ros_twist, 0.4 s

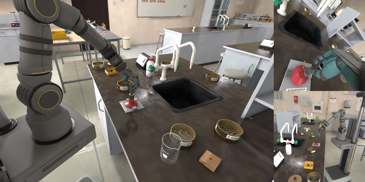R 449 -59 122, 0 1 -100, 53 -85 -1, 12, tips 11 26 104, 19 51 104, 5 51 104. Camera -62 -490 503, 68 52 -52, 62 -78 2

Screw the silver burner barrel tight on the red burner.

twist: {linear: {x: -0.003, y: 0.000, z: -0.002}, angular: {x: 0.00, y: 0.00, z: -2.07}}
gripper: {position: 0.000}
thumb: {thumb_x: 0.000, thumb_y: 0.000, thumb_z: 0.000}
index: {index_x: 0.000, index_y: 0.000, index_z: 0.000}
middle: {middle_x: 0.000, middle_y: 0.000, middle_z: 0.000}
